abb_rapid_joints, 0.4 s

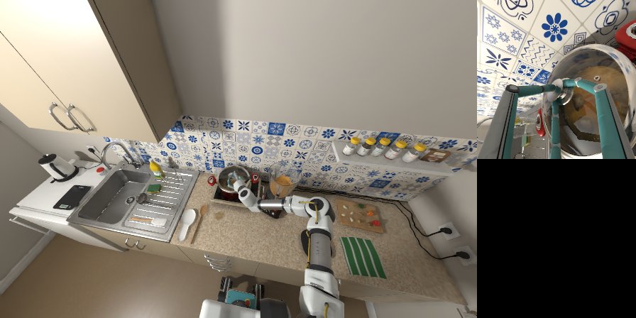R joints 92 15 -126 94 0 -43 -65, 734 161 1120, 79 44 -42, -37 -21 -91, 23, tips 0 -9 195, 20 8 199, -21 9 199. Torso joints 508. Base. Camera 55 8 2033, 67 11 -73, 16 -99 0
MoveAbsJ [92.3,15.2,-125.6,93.7,0.4,-43.2,-65.4], vmax, fine, tool0;
g_MoveTo 22.7;
Set_thumb [0.0,-8.6,195.0];
Set_index [20.2,8.2,199.1];
Set_middle [-21.0,9.0,198.8];
Set_torso [507.8];
Set_base [0.0,0.0,0.0];

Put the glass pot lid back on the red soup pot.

MoveAbsJ [92.9,15.2,-125.7,94.2,1.2,-43.4,-65.8], vmax, fine, tool0;
g_MoveTo 8.8;
Set_index [18.2,7.2,198.6];
Set_middle [-18.6,9.0,198.3];
